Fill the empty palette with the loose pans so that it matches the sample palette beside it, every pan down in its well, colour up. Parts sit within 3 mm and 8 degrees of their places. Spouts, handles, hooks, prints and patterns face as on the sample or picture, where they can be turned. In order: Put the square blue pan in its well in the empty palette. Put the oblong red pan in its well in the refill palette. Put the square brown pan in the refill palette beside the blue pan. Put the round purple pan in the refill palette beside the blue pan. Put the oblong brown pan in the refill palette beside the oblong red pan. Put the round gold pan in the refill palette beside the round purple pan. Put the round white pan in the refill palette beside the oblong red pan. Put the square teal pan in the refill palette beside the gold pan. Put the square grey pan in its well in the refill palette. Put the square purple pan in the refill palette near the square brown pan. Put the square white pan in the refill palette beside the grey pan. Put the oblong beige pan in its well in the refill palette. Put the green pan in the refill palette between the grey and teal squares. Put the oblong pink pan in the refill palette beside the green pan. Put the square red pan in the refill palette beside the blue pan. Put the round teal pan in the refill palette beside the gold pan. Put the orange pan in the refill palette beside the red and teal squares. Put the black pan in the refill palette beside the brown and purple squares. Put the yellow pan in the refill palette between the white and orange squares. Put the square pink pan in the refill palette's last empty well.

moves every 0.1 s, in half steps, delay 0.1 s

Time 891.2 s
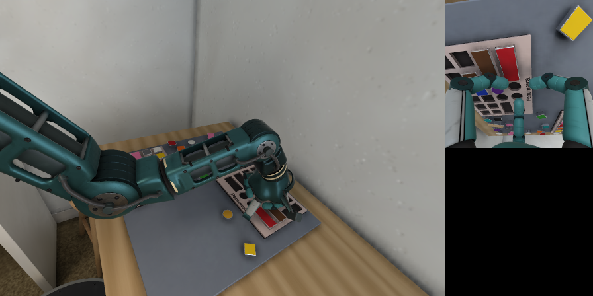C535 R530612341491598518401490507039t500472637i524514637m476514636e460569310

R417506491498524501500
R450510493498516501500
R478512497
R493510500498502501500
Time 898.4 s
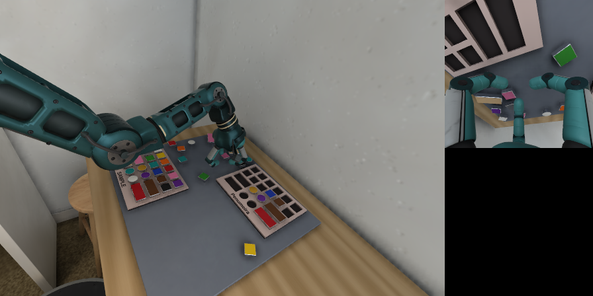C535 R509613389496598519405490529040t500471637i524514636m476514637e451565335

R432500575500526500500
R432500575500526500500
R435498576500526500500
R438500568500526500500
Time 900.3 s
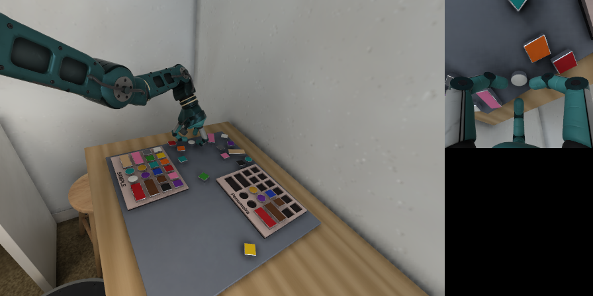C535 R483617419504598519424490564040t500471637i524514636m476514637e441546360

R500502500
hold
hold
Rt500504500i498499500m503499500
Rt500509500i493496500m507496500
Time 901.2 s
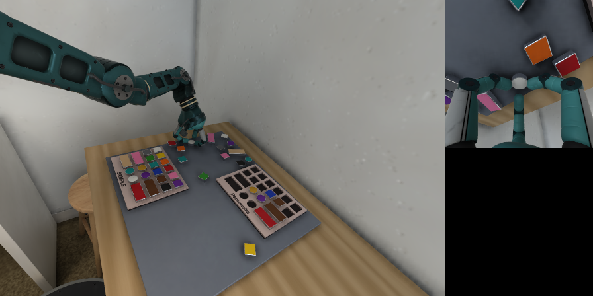C535 R483618419504598519424490564027t500478638i521512638m484509637e441546360

hold
Rt500503499i497498499m502499499
R500492500
R500484500
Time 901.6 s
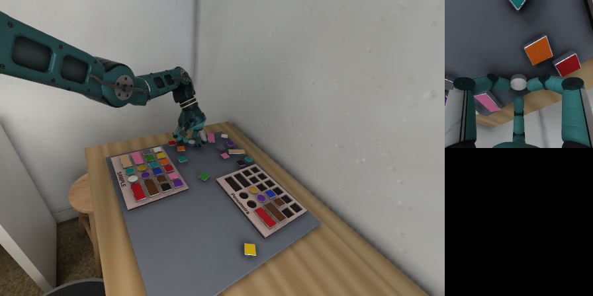C535 R483618419504598519424490564028t500476636i520512636m483510635e441546360

R500478500
R500474497
R507474490
R516480478
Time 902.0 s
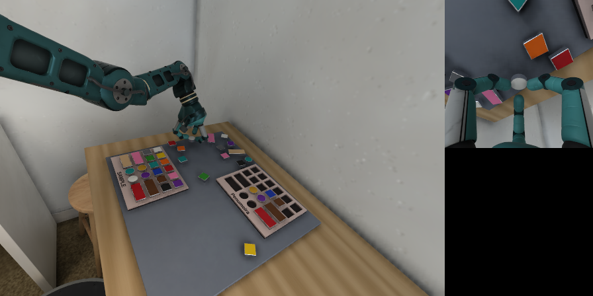C535 R483613419504598519424490564027t500477636i520512637m484509634e441548359

R531486458
R545492437
R559496422
R565500414
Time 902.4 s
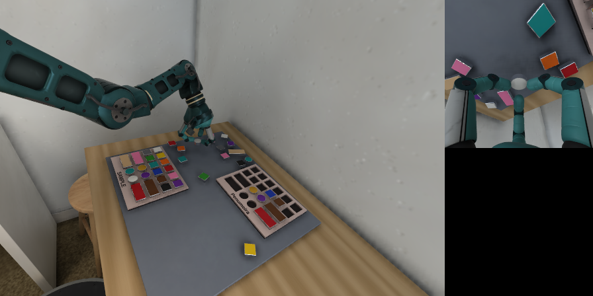C535 R490610408504598519424490564027t500477636i520512637m484509634e443555352

R567502410
R568500407
R568500407
R569500409
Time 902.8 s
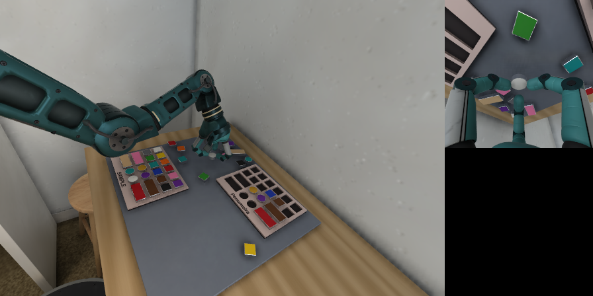C535 R505610389503598519424490564027t500477636i520512637m484509634e448563340

R567500410
R567500410
R566500409
R567500410500502500500
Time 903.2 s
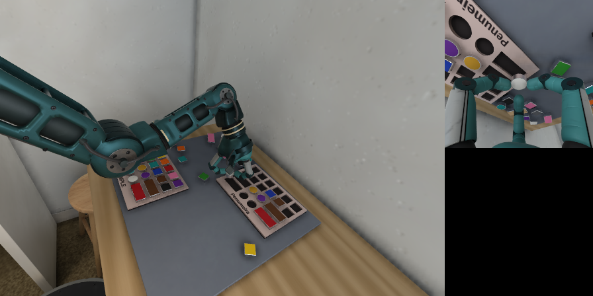C535 R519610369503598519424490564027t500477636i520512637m484509634e454566330

R561500418
R553500431
R536502452t500502500i496497498m500500501
R522504470
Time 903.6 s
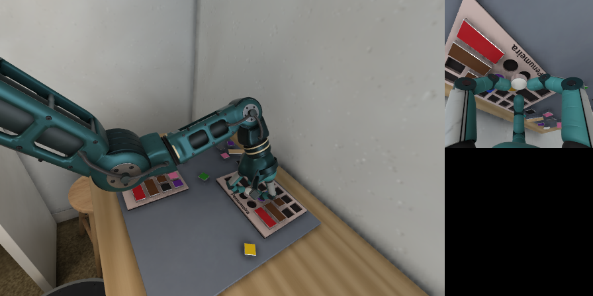C535 R532610353503598519424490565027t500477636i520512637m484509634e460566322

R510512487
R502520496
R498520501
R498512501499500498500
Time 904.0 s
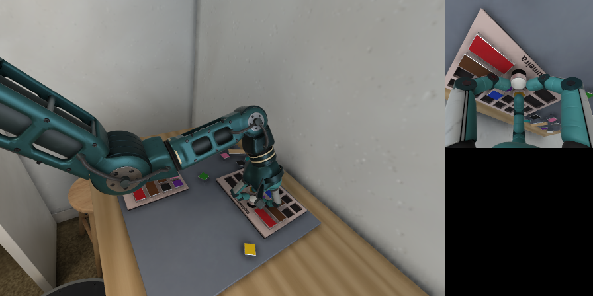C535 R533613350503598519424490565027t500476637i520511636m484509635e461566320

hold
R500500500
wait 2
Ri498497498
Ri498497498
Ri498497498
Ri498497498
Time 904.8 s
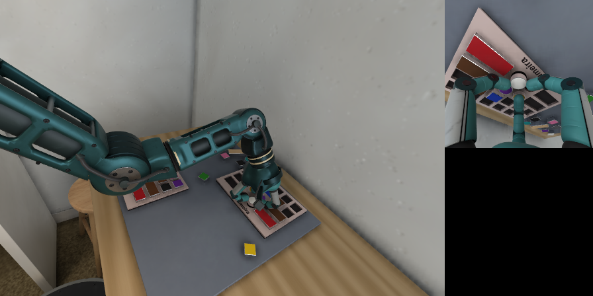C535 R534614350504598519424491565027t500476637i520511636m484509635e461566320

Ri498497499
Ri498497499
R499502498501500502500i498497499
R499506498t500503498i498497498
R500508500i498497498
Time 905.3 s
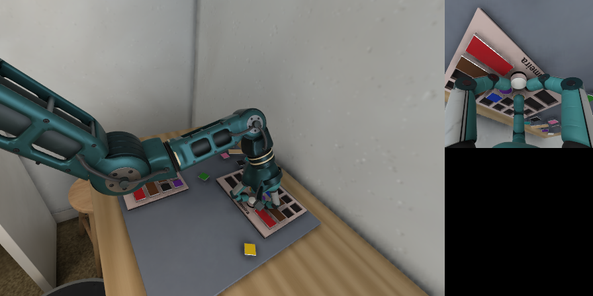C535 R533615350503598519424490565027t500476637i520512637m484509635e461566320

R500506500i498497498
Ri497497498
Ri497497498
Ri497496498
Ri497496498
Ri497497498
Ri497497498
Ri497496498
Rt500502499i498497499
Rt500501500i499499500
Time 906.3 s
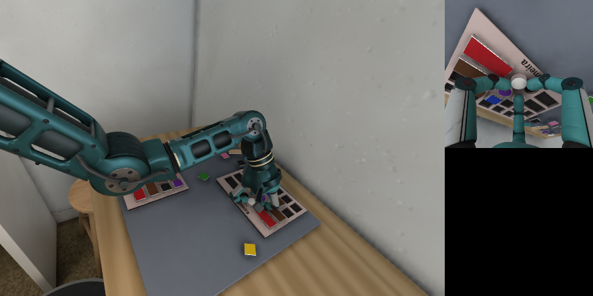C535 R533616350503598519424490565027t500477637i520512637m484509635e461566320

Rt500499500i501500500
Rt500498500i501501500m499501500
Rt500497500i502501500m498501500
R500496500t500497500i502501500m497502500
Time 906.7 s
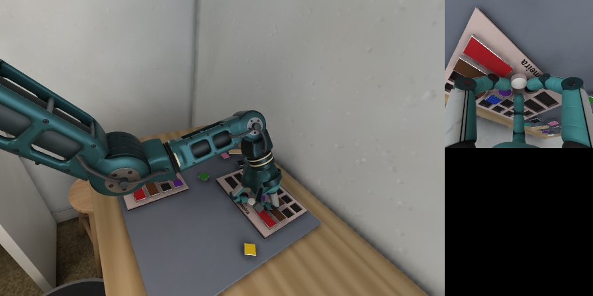C535 R533616350503598519424490565027t500476637i521512637m484509635e461566320

R500492500
R500486500m497502500
R500486500m497502501
R500490500t500501500
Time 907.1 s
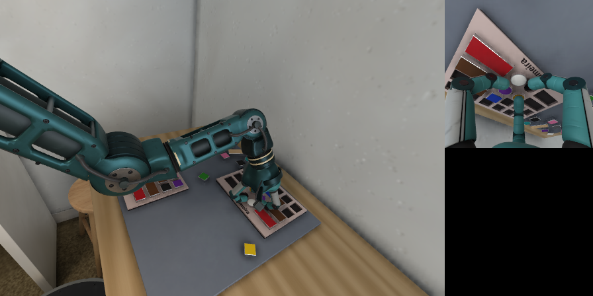C535 R533614350503598519424490565033t500473637i523513637m481511635e461566320

Rm498501501
hold
hold
R495500509504506502500t500497500i502501500m497502501
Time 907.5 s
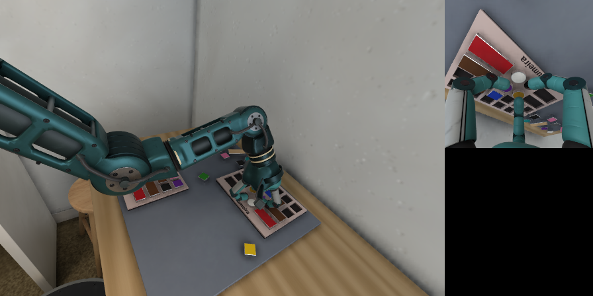C535 R533613350503598519424490565034t500474637i523513637m478512636e461566320

R490498520511510501500
R482494532518518501500t500498500m498501500
R473492541524524502500
R471492545525528503500
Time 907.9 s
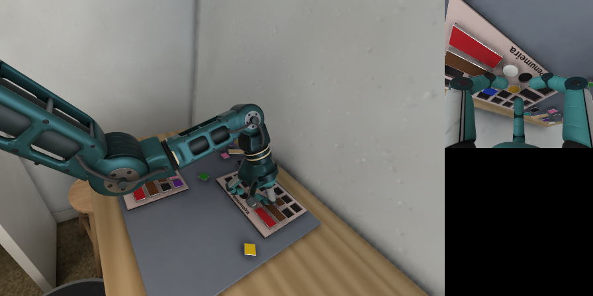C535 R531612356505596528431483570039t500472637i524514637m476514637e460567320

R473494544526528505500
R475492540526528505500
R474492538525530506500
R474490535523530507500
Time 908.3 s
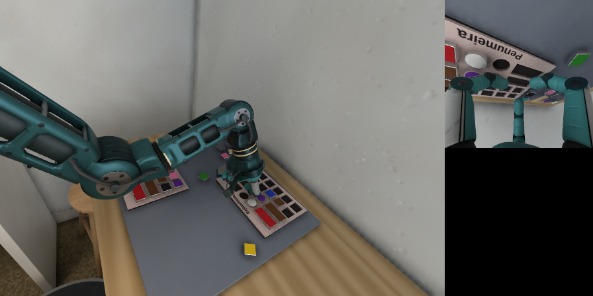C535 R525610365510589545448466578039t500472637i524514637m476514636e456569320

R476490534525530509500
R476492531523530510500
R478490527522530509500
R480490526520532510500
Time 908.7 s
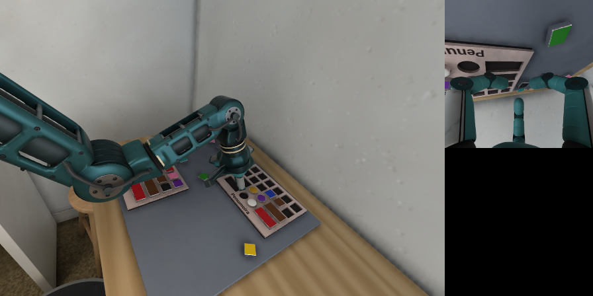C535 R520608373516581556469450581039t500472637i524514637m476514636e452571320

R480492526520532510500
R480492523519532511500
R482494519519532511500
R483494518519532511500
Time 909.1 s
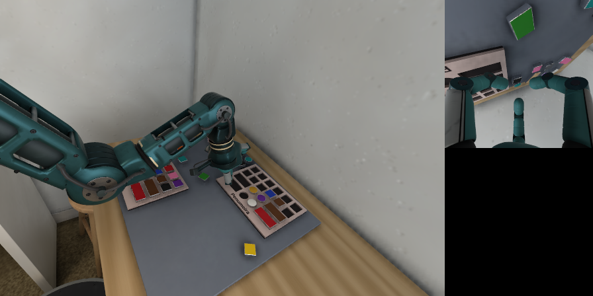C535 R516606378525574562493437577039t500472637i524514637m476514636e449573319

R483494518517530512500
R482494516515532513500
R484496515515532513500
R484498512514532512500
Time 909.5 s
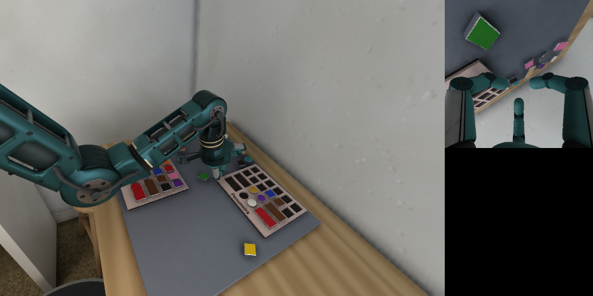C535 R512604381534569564516429568039t500472637i525514637m476514636e446574319

R486498511513532513500
R486498511514532515500
R485498509514532515500
R485500509512532516500
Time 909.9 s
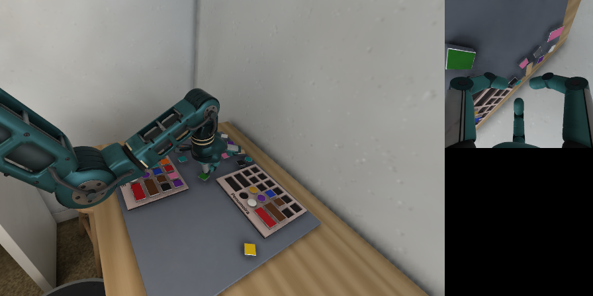C535 R509604384543566562538425554039t500472637i525514637m476514636e444575319

R485502509512530516500
R485502507509530515500
R485502507509530515500
R483502508511532517500
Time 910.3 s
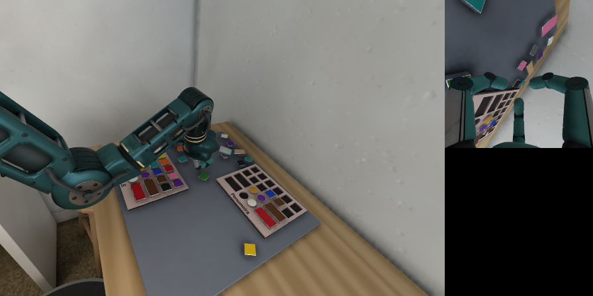C535 R506604385549567556558427537039t500472637i525514637m476514636e442576319

R482504506509530518500
R482504506507530520500
R482506506507530520500
R479506506506530518500
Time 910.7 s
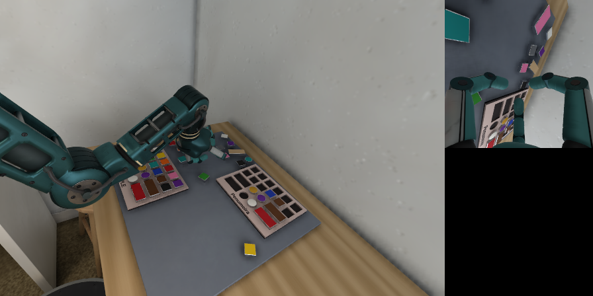C535 R502605387552570549573434517039t500472637i525514637m476514636e441577319

R478506507506528518500
R478506507506528518500
R475508507506526521500
R474510505504526522500
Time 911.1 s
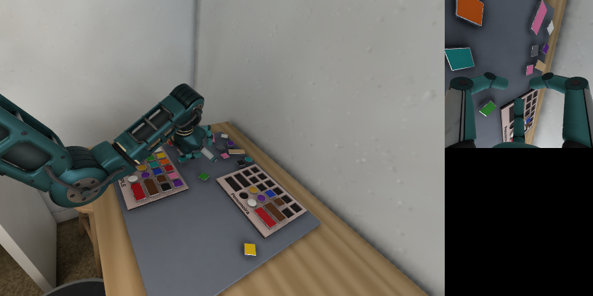C535 R498607388552575541583444497039t500472637i525514637m476514636e439577320

R474508505504526522500
R472508506501526522500
R469508506501526522500
R468508507501524522500
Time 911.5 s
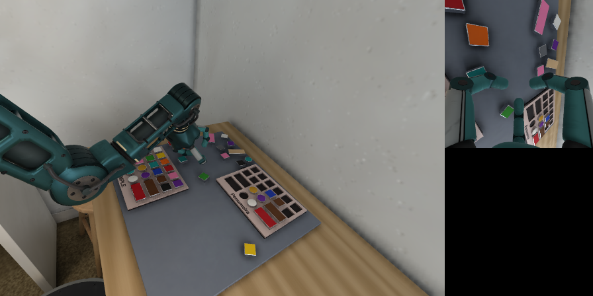C535 R491609389546583533589459479039t500472637i525514637m476514636e438577321

R465510507501524522500
R464510505500522523500
R464510505500522523500
R471506505499516518500
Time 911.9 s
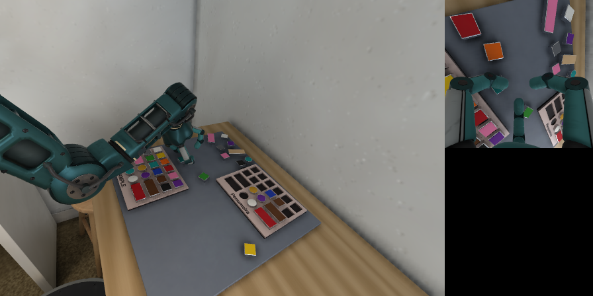C535 R484611390537589526589474464039t500472637i525514637m476514636e437577322

R478504501500510513500
R490506500499506506500
R497508500500502503500
hold
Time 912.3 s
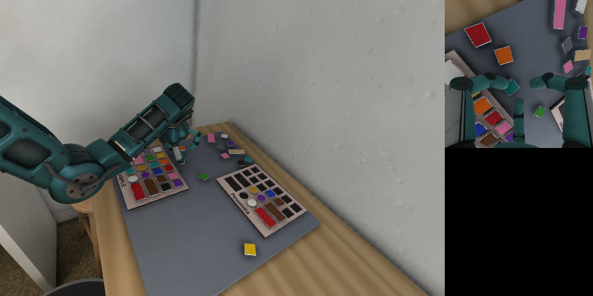C535 R480613391532592523588480457039t500472637i525514637m476514636e437577322

hold
hold
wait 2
R502512499
R503522500
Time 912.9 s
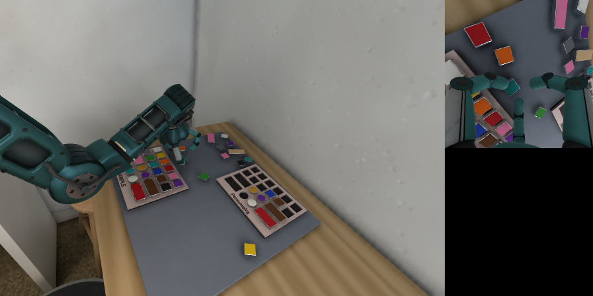C535 R480613391531592523588481457039t500472637i525514637m476514636e437577322

R500520500
hold
R500502500
hold
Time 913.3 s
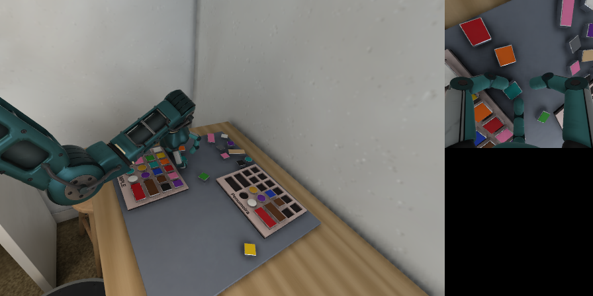C535 R480616391531592523588481457039t500472637i525514637m476514636e436577321

hold
Rt500504500i497498500m502499500
Rt500510500i492495500m507496500
Rt500513500i489494500m510494500
Rt500500499i498499498m501499499
Rt500499497i500500497m503498496
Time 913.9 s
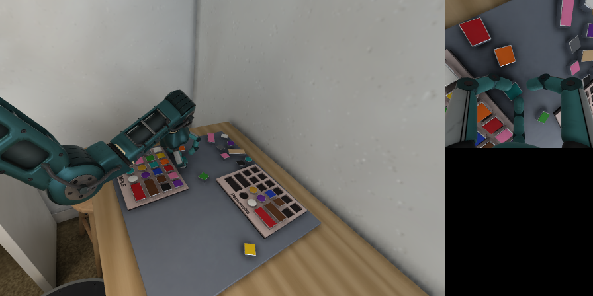C535 R480616391531592523588481457029t500478638i518511637m478512638e436577321

Rt500499497i502501498
Rt500504498i498499499m505497498
Ri498499500m504498499
R500494500
